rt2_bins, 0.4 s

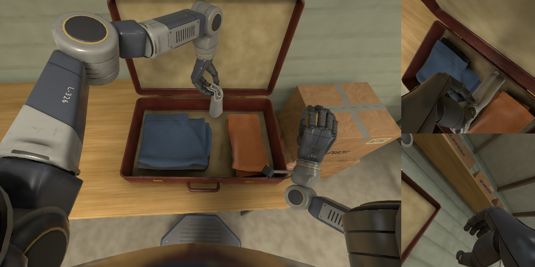R 429 -314 1100, 96 -24 -18, 17 -4 98, 39, tips 15 20 125, 21 74 126, 4 74 126, -13 75 121, -28 77 109. L 583 -42 1056, -21 -59 -78, -12 -78 62, 4, tips 15 -39 123, 22 -58 126, 4 -58 126, -13 -52 122, -27 -53 110. Base. Head 1 60. Camera 100 0 1560, 50 1 -87, 2 -100 0

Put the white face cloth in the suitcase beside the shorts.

0 128 128 128 128 128 128 151 128 128 128 128 128 128 128 128 128 128 128 128 128 128 128 122 129 118 145 127 123 255 128 128 128 128 128 128 128 128 128 128 128 128 128 128 128 128 128 128 128 128
